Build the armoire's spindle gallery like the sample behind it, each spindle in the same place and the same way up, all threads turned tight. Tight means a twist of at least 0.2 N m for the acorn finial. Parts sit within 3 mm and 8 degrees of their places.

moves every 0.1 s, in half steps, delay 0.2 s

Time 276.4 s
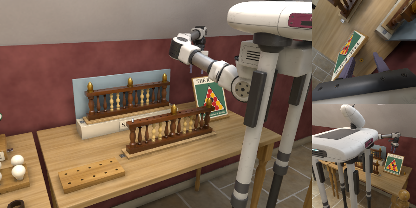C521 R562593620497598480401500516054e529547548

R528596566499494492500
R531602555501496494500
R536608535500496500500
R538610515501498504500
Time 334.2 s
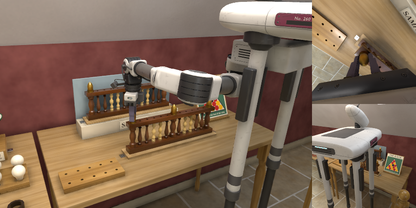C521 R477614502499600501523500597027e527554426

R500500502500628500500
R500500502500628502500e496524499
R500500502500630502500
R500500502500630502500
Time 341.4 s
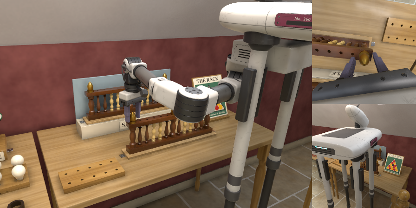C521 R477614502499600501435500424050e525567426

R501428496500500500520
R509420481
R519424464e533452480
R529434445e557446465
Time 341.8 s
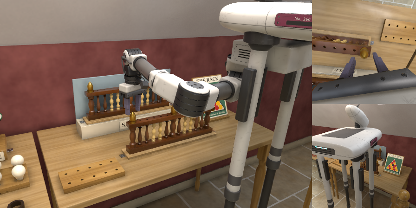C521 R477604502499600501435500424050e525562426

R535446434e566456462
R532462442
R524474459
R511488479
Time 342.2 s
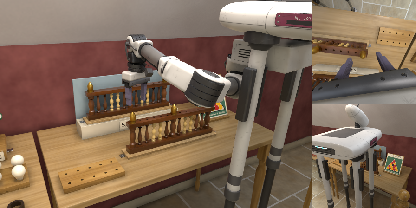C521 R482590492499600501435500424070e535552420

R503496492
R500500500
hold
hold
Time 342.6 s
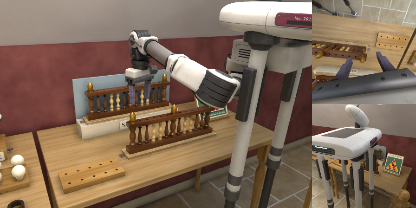C521 R485587487499600501435500424070e540552417

hold
hold
hold
hold
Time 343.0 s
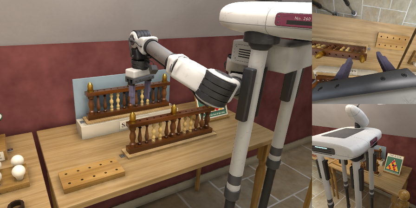C521 R485587487499600501435500424070e540552417

hold
hold
hold
hold
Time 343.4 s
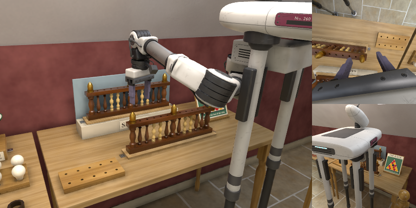C521 R485587487499600501435500424070e540552417

done
